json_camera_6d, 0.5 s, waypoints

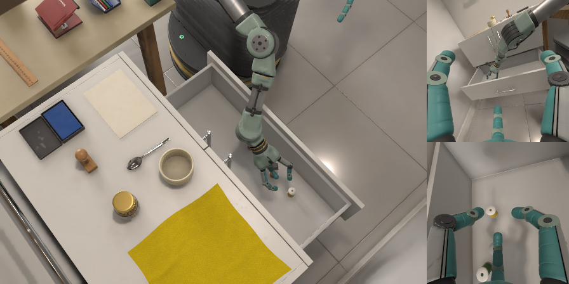R 234 135 1545, 50 74 44, -85 32 42, 53, tips 0 -34 146, 30 17 146, -30 17 146. L 409 -467 1435, -65 73 -22, -76 -64 12, 142, tips 0 82 147, 71 -41 147, -71 -41 147. Camera 1590, 0 -38 -93
{"right": {"position": [0.234, 0.135, 1.545], "rotation": [-0.174, 0.586, -0.791, -0.846, 0.322, 0.425], "gripper": 0.053, "thumb": [0.000, -0.034, 0.146], "index": [0.030, 0.017, 0.146], "middle": [-0.030, 0.017, 0.146]}, "left": {"position": [0.409, -0.467, 1.435], "rotation": [0.056, -0.248, -0.967, -0.762, -0.636, 0.119], "gripper": 0.142, "thumb": [0.000, 0.082, 0.147], "index": [0.071, -0.041, 0.147], "middle": [-0.071, -0.041, 0.147]}}

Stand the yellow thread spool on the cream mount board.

{"right": {"position": [0.252, 0.135, 1.556], "rotation": [-0.605, 0.622, -0.497, -0.626, 0.014, 0.780], "gripper": 0.042, "thumb": [0.000, -0.031, 0.146], "index": [0.026, 0.015, 0.146], "middle": [-0.026, 0.015, 0.146]}, "left": {"position": [0.409, -0.468, 1.435], "rotation": [0.055, -0.249, -0.967, -0.763, -0.636, 0.120], "gripper": 0.142, "thumb": [0.000, 0.082, 0.147], "index": [0.071, -0.041, 0.147], "middle": [-0.071, -0.041, 0.147]}}
